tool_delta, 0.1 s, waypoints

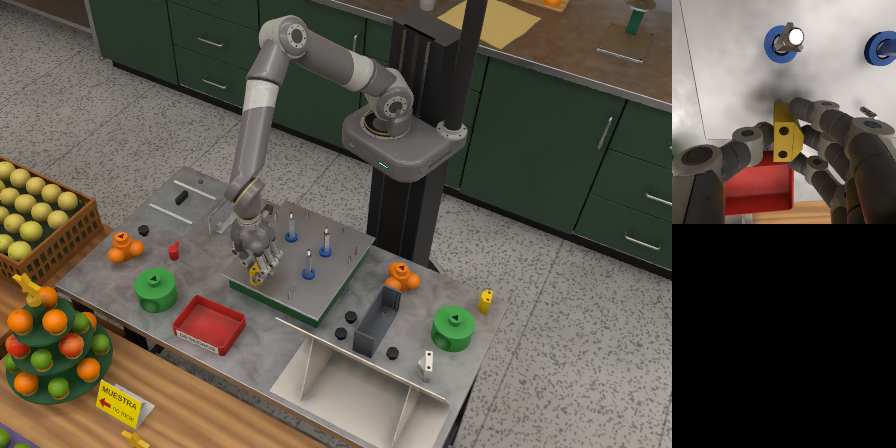R -158 1448 1230, 7 100 -4, 87 -8 -49, 23, tips 0 -21 176, 30 13 176, 0 25 179, -30 14 176. Base. Camera 1572, 3 72 70, 100 -4 0

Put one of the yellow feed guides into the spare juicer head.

R500500504500500500486t500508497m500485495r500500500 B500500500
